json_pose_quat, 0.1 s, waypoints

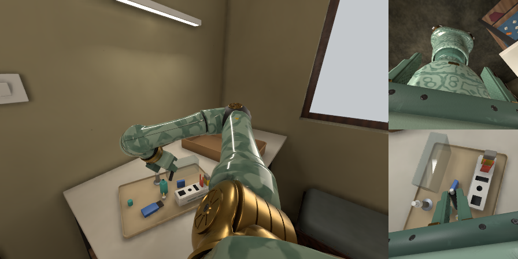R 319 -564 130, -27 -57 -78, -91 42 0, 13. L 325 35 235, -12 -1 -99, 0 -100 1, 110. Base. Head -81 21. Camera 156 -92 471, 15 -92 -36, -99 -16 0
{"right": {"position": [0.319, -0.564, 0.130], "rotation": [0.282, 0.507, -0.795, 0.180], "gripper": 0.013}, "left": {"position": [0.325, 0.035, 0.235], "rotation": [0.003, 0.998, 0.001, -0.062], "gripper": 0.110}, "base": [0.000, 0.000, 0.000], "head": [-1.407, 0.363]}

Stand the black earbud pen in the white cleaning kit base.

{"right": {"position": [0.308, -0.563, 0.129], "rotation": [0.325, 0.465, -0.802, 0.188], "gripper": 0.008}, "left": {"position": [0.324, 0.036, 0.235], "rotation": [0.004, 0.998, 0.001, -0.059]}}
